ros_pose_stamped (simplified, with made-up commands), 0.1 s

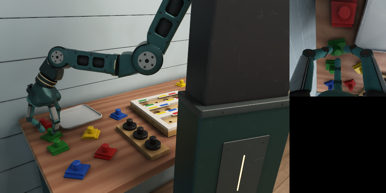R 209 453 39, 0 0 -100, 5 -100 0, 34, tips 0 -24 153, 22 13 152, -23 13 153. Base. Camera -502 312 411, 90 -24 -37, -26 -97 0
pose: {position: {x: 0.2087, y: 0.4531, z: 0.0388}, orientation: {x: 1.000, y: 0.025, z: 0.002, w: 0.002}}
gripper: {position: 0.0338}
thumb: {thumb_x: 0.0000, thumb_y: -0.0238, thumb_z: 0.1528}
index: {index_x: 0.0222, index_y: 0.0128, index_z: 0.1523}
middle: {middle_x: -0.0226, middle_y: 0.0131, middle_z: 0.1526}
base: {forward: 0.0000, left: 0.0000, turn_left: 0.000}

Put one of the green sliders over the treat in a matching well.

pose: {position: {x: 0.2096, y: 0.4535, z: 0.0318}, orientation: {x: 1.000, y: 0.025, z: 0.002, w: 0.001}}
gripper: {position: 0.0179}
thumb: {thumb_x: 0.0000, thumb_y: -0.0185, thumb_z: 0.1528}
index: {index_x: 0.0147, index_y: 0.0082, index_z: 0.1522}
middle: {middle_x: -0.0146, middle_y: 0.0085, middle_z: 0.1525}
